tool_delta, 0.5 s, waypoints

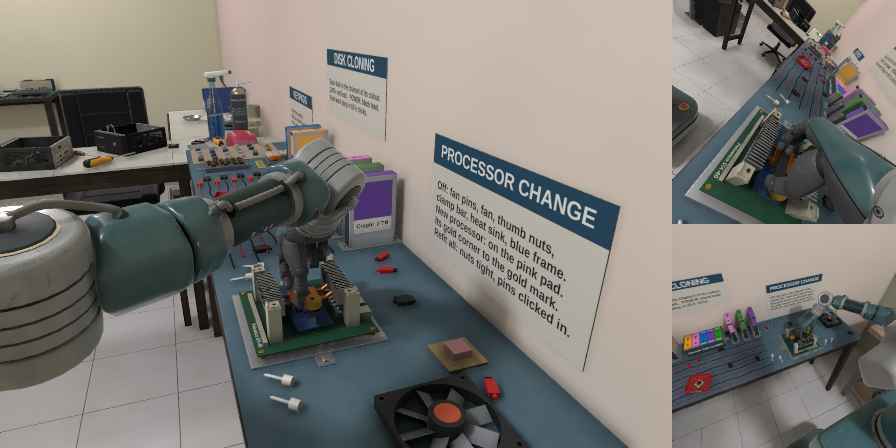R -62 361 627, 0 100 0, -32 0 95, 40, tips 20 17 125, 23 72 126, 6 72 125, -10 40 66, -21 39 60. Base. Camera 429, 0 38 92, 100 1 0

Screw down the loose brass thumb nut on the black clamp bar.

R461492500499501500493t495506499i500500500m500500500r500500499l500500500 B500500500
